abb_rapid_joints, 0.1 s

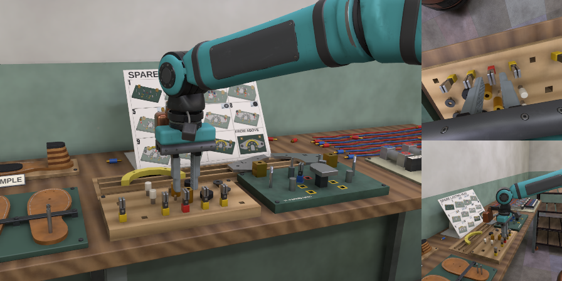R joints 34 3 102 0 75 22, 578 -342 61, 0 0 -100, 82 57 0, 26. Base. Camera 348 402 379, 23 -93 -28, -97 -24 2
MoveAbsJ [33.5,3.0,102.2,0.1,74.6,21.5], vmax, fine, tool0;
g_MoveTo 26.1;
Set_base [0.0,0.0,0.0];

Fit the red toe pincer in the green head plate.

MoveAbsJ [33.5,3.3,103.5,0.1,73.0,21.5], vmax, fine, tool0;
Set_base [0.0,-0.1,0.0];
